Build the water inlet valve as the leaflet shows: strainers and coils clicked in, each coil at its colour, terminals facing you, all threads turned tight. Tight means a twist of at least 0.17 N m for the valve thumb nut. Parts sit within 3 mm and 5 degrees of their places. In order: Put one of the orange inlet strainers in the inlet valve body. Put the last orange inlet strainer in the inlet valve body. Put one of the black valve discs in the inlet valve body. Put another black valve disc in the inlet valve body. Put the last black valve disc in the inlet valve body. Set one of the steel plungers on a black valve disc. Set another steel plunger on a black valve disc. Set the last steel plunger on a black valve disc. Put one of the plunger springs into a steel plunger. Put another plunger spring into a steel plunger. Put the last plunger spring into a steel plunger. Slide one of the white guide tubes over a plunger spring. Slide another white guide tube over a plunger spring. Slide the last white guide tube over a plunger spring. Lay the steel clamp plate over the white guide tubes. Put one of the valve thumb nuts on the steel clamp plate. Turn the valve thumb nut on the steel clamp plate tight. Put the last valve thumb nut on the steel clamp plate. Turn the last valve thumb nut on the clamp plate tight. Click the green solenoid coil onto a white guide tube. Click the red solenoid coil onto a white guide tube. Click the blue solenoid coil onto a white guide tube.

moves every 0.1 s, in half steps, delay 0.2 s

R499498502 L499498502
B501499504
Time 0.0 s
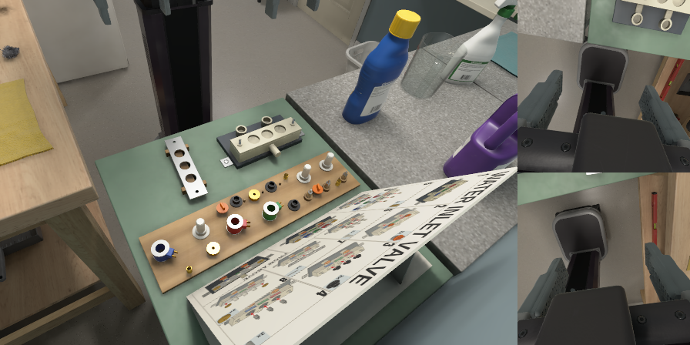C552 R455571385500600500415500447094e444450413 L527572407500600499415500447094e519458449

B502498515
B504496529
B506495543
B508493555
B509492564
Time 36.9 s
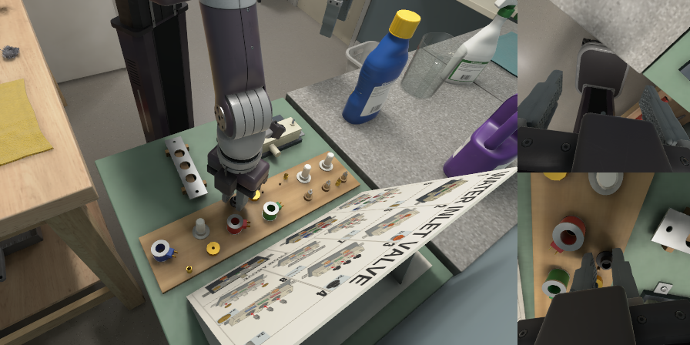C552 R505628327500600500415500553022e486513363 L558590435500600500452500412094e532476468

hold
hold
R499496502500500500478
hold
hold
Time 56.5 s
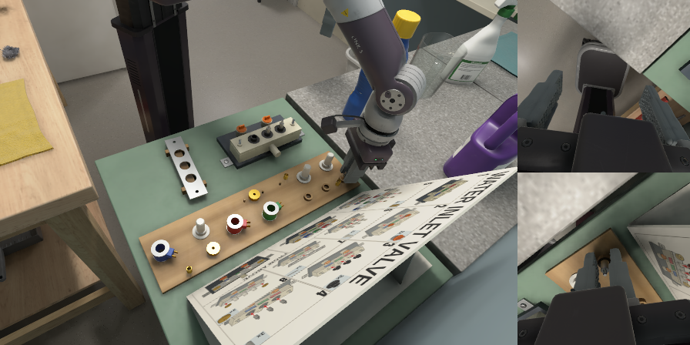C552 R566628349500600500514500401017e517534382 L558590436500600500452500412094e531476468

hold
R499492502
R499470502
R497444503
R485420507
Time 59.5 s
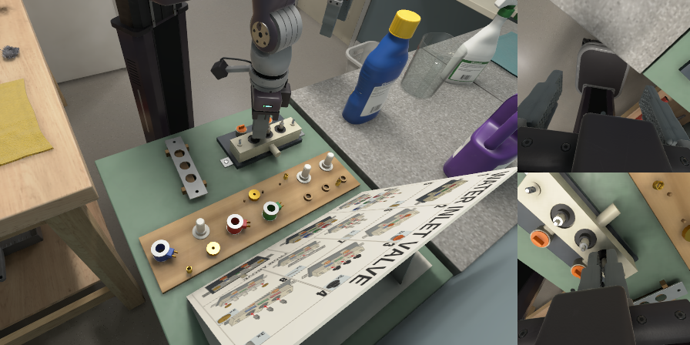C552 R515617365500600500506500400009e495496384 L558590436500600500452500412094e532477468

R499506502
R499508502
R499506502500500500510
R499504502500500500508
hold
hold
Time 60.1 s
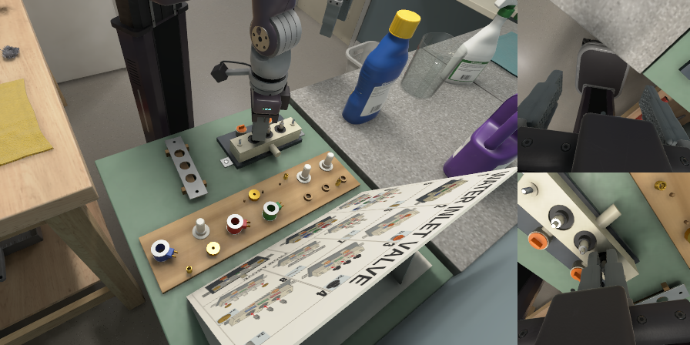C552 R515619365500600500506500400010e496497384 L558590436500600500452500412094e532477468

R499492502
R500470500
R507448494
R530452473500494500500
R554472448500486500500
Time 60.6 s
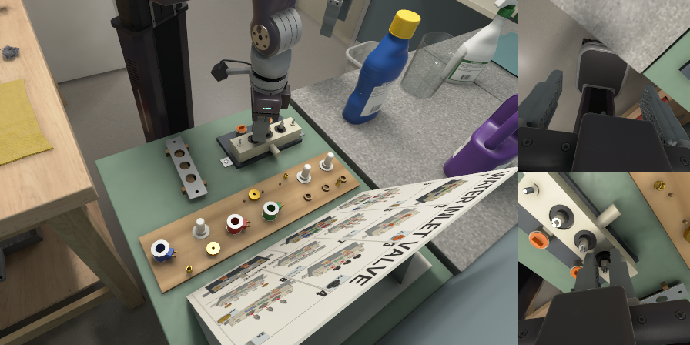C552 R515617365500600500506500400017e495495384 L558590436500600500452500412094e532477468

R566496433500482500500
R566514433500480500500
R551530451500484500500
R530536471499490497500
R513524488
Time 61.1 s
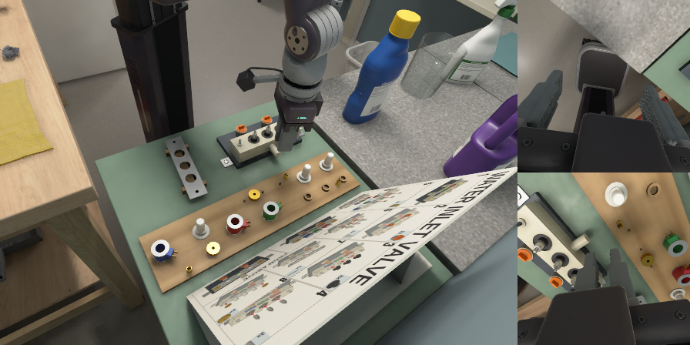C552 R529612351499600500518501402017e499499380 L559590436500600500452500412094e532477468

hold
R499500502498500499500
hold
R501502503
R500520504
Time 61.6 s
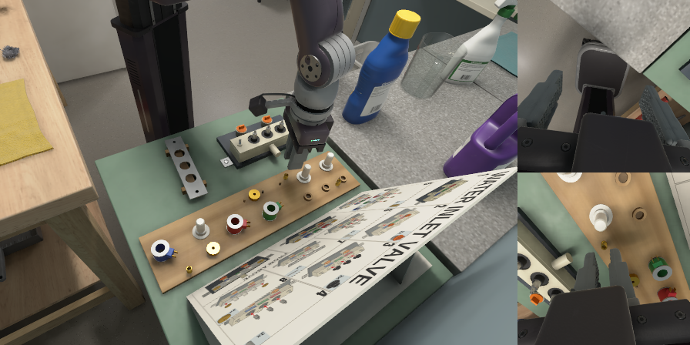C552 R533617347500600500523500403017e501506378 L558590436501600500452500412094e531476468

R499542504
R497548503
R499542502
R499530502
R499516502
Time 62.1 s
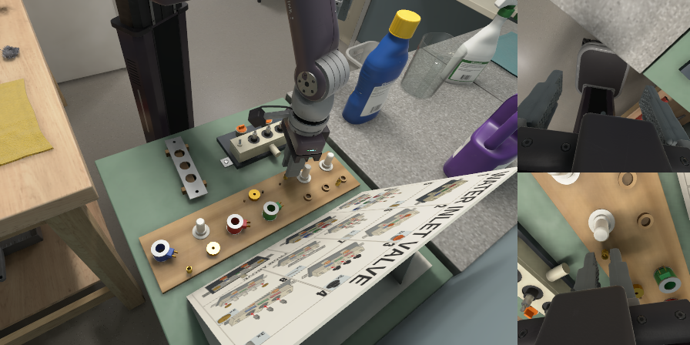C552 R533625347500600500523500403017e503512376 L558590436500600500452500412094e532476468

R499506502
R499502502
hold
hold
R499498502500500500483
